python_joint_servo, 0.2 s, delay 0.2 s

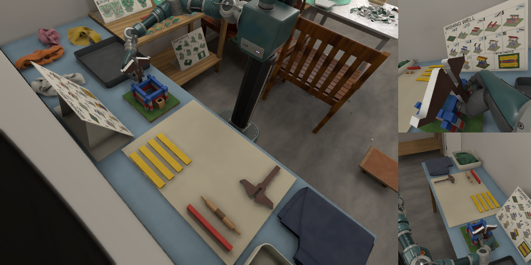R joints 41 77 -54 81 146 -46 -14, 543 -336 110, -3 82 -58, 100 2 -2, 17, tips 15 24 125, 16 69 126, 7 44 73, -10 40 65, -22 40 58. Torso joints 637. Base. Camera 958 439 835, -44 -36 -82, -70 72 6
arm.servo_j([0.720, 1.336, -0.951, 1.409, 2.542, -0.799, -0.243])
arm.gripper.move(0.017)
arm.move_thumb(0.015, 0.024, 0.125)
arm.move_index(0.016, 0.069, 0.126)
arm.move_middle(0.007, 0.044, 0.073)
arm.move_ring(-0.010, 0.040, 0.065)
arm.move_little(-0.022, 0.040, 0.058)
torso.move(0.637)
base.move(0.000, 0.000, 0.000)

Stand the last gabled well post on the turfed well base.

arm.servo_j([0.750, 1.351, -0.931, 1.369, 2.535, -0.867, -0.225])
arm.gripper.move(0.018)
arm.move_thumb(0.015, 0.024, 0.124)
arm.move_middle(0.007, 0.044, 0.074)
arm.move_little(-0.021, 0.039, 0.060)
